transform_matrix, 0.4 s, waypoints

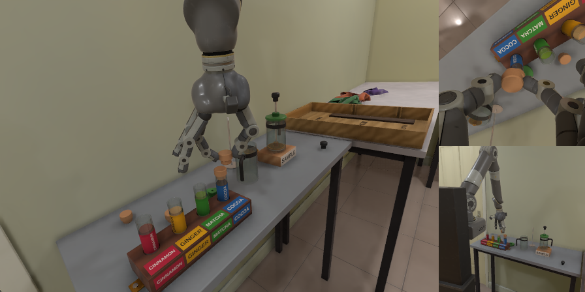R 511 -72 192, 10 -10 -99, 75 66 1, 26, tips 0 -25 175, 30 95 176, 0 24 178, -30 108 170. Base. Camera 250 297 382, 56 -75 -36, -82 -56 -10
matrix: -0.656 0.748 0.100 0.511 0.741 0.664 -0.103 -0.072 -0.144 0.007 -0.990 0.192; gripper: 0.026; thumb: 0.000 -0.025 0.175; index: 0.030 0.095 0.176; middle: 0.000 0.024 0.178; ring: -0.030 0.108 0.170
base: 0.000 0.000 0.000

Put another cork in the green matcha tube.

matrix: -0.629 0.771 0.100 0.554 0.765 0.636 -0.099 -0.023 -0.139 0.014 -0.990 0.167; gripper: 0.011; thumb: 0.000 -0.011 0.170; middle: 0.000 0.001 0.169
